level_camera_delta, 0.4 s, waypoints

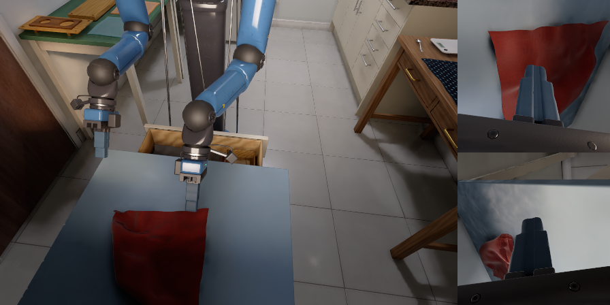R -348 546 453, -7 74 -66, 8 67 74, 0. L -77 556 296, -8 75 -66, -8 -66 -75, 0. Base. Camera 727, 2 76 65, 100 -3 0

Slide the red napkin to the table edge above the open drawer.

R500500500500500500501 L514502496499499500500 B500500500
